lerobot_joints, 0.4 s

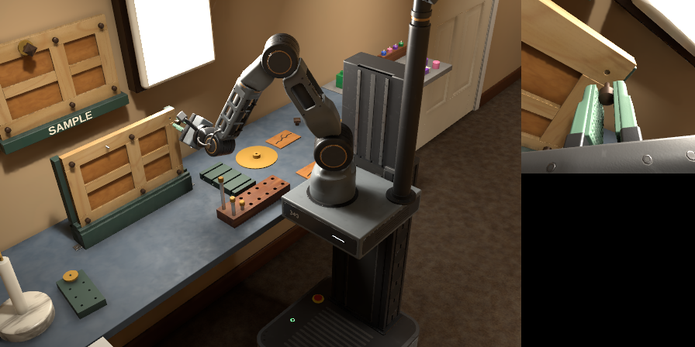R joints 52 21 131 -138 69 117, 269 -452 1107, 0 -100 1, -71 0 71, 14. Torso joints 542. Base. Camera 1170 875 1964, -57 -61 -56, -71 70 -5
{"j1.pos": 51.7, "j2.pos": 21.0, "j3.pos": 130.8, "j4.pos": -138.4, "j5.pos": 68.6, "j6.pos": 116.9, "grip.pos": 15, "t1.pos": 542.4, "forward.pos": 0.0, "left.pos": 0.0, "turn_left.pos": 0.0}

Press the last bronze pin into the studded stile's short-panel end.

{"j1.pos": 52.5, "j2.pos": 21.7, "j3.pos": 129.3, "j4.pos": -138.9, "j5.pos": 67.6, "j6.pos": 116.6, "grip.pos": 0, "t1.pos": 542.4, "forward.pos": 0.0, "left.pos": 0.0, "turn_left.pos": 0.0}
